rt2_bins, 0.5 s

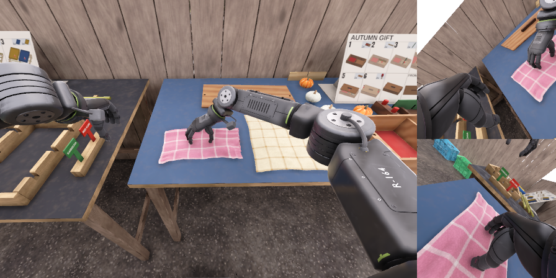R 576 30 15, -1 3 -100, -6 100 3, 59, tips 13 3 104, 17 75 105, 3 75 105, -11 76 102, -23 77 91. L 464 255 182, 9 0 -100, -100 -1 -9, 46, tips 12 -10 104, 18 -68 106, 3 -68 105, -11 -69 102, -23 -70 92. Base. Head 0 46. Camera 134 1 483, 69 0 -72, 0 -100 0

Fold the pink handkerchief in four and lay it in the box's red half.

0 127 128 125 128 128 128 67 128 128 128 128 128 128 128 128 128 128 128 128 128 128 128 128 128 128 128 128 128 109 128 128 128 128 128 128 128 128 128 128 128 128 128 128 128 128 128 128 128 128
